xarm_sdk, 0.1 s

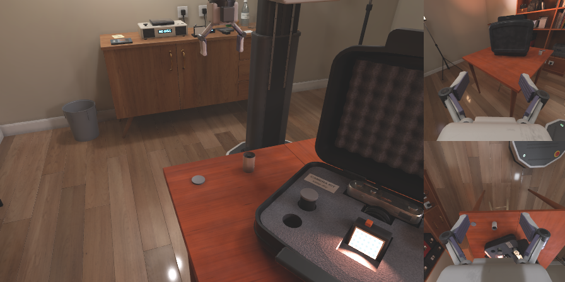R 354 -443 252, 0 0 -100, 0 100 0, 96. L 473 338 260, 71 -70 -7, -71 -70 -12, 96. Camera 1151 -742 480, -81 27 -52, 32 95 -1
right.set_servo_cartesian([353.5, -442.8, 252.3, 179.9, -0.1, -179.9])
right.set_gripper_position(850)
left.set_servo_cartesian([473.1, 337.6, 260.3, -120.0, -81.7, -105.0])
left.set_gripper_position(850)

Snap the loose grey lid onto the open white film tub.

right.set_gripper_position(761)
